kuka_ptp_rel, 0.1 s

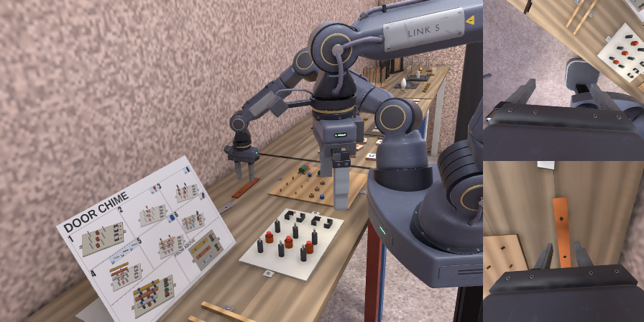R joints 35 53 13 69 -35 54 -69, 533 -451 37, 0 0 -100, 88 -48 0, 42. L joints -11 -4 -10 102 -21 83 3, 350 302 359, 0 0 -100, 0 -100 0, 110. Torso joints 584. Base. Camera 464 883 651, 5 -92 -38, -100 -2 -9

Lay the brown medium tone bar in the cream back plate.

R: PTP_REL {A1 0.02, A2 0.97, A3 -0.23, A4 -0.32, A5 -0.20, A6 -0.68, A7 0.13}
